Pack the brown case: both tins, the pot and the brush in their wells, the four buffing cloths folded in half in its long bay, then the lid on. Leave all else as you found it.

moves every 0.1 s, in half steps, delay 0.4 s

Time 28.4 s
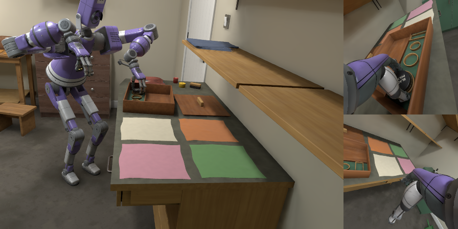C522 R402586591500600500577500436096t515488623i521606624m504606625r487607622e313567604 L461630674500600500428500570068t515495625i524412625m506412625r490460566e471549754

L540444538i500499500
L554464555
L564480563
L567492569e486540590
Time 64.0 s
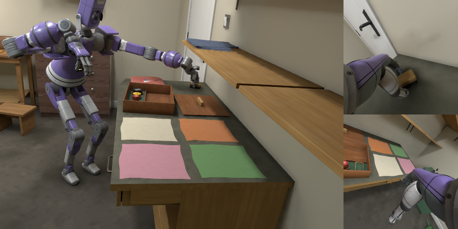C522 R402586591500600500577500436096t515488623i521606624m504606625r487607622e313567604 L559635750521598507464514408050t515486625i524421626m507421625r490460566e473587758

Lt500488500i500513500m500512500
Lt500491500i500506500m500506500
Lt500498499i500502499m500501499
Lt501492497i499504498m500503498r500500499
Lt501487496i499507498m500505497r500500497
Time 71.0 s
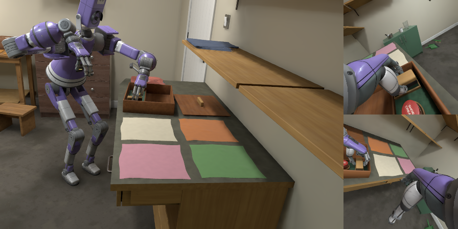C522 R402586591500600500577500436096t515488623i521606624m504606625r487607622e313567604 L464625617483598485494514599029t515477624i524432625m506432625r490457556e465590721

L500506500
L500508500
L500510500
L500510498
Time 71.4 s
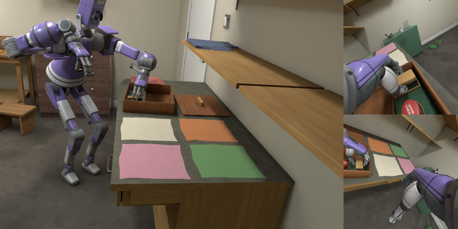C522 R402586591500600500577500436096t515488623i521606624m504606625r487607622e313567604 L464625617483598485494514599029t515477624i524432625m506432625r490457556e465590721

L500510500
L500510500
L500500500
hold
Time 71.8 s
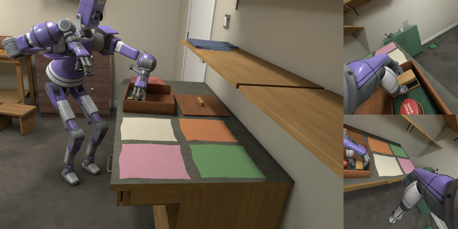C522 R402586591500600500577500436096t515488623i521606624m504606625r487607622e313567604 L464627617483598486494514599029t515477624i524432625m506432625r490457556e465591721

hold
hold
hold
hold
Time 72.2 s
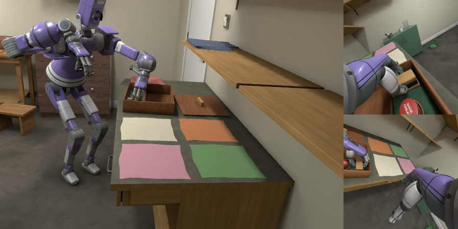C522 R401586591500600500577500436096t515488623i521606624m504606625r487607622e313567604 L464627617483598486494514599029t515476624i524432625m506432625r490457556e465591721

hold
L502500500
L502498501
L504498501
Lt500486497
L502502500
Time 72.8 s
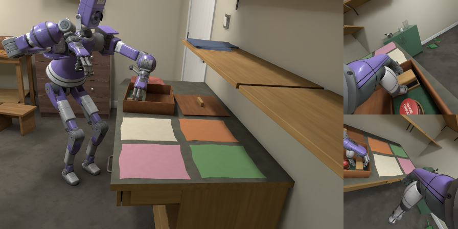C522 R402586591500600500577500436096t515488623i521606624m504606625r487607622e313567604 L464627617483598486494514599029t515476624i524432625m506432625r490457556e465591721

L500504500
L500506500
L500506500
L500506500
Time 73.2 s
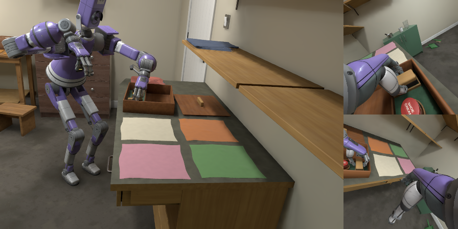C522 R402586591500600500577500436096t515488623i521606624m504606625r487607622e313567604 L465627617483598485494514599029t515476624i524432625m506432625r490457556e465591721

L500506500
L500508500
L500508500
L500508500
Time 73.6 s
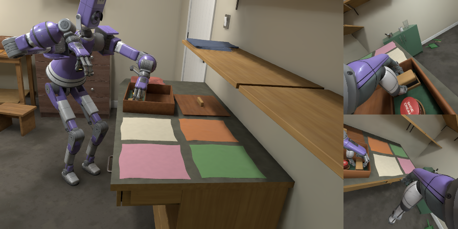C522 R402586591500600500577500436096t515488623i521606624m504606625r487607622e313567604 L465628617483598485494514599029t515476624i524432625m506432625r490457556e465592721

L500508500
L500500500
hold
hold
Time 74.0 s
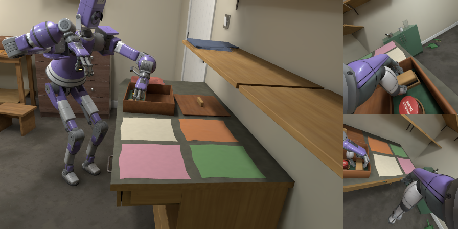C522 R402585591500600500577500436096t515488623i521606624m504606625r487607622e313567604 L465630617483597485494514599029t514476624i524432625m506432625r490457556e465592721

hold
hold
hold
Lt501491498i499505499m500504499
Lt500497500i500501500m500501500
